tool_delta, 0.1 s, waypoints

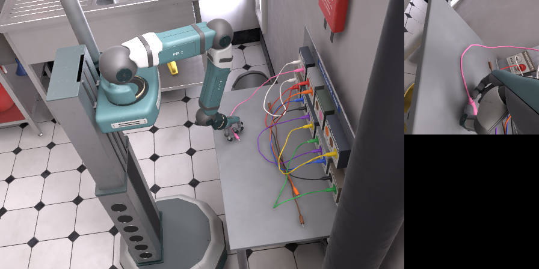R -24 1362 1112, 23 95 -20, 65 0 76, 7, tips 18 31 106, 18 62 107, 6 43 70. Camera 1359, -10 76 64, 99 13 0

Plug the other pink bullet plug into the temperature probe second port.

R496499501500500500501t500500500i500500500m500500500
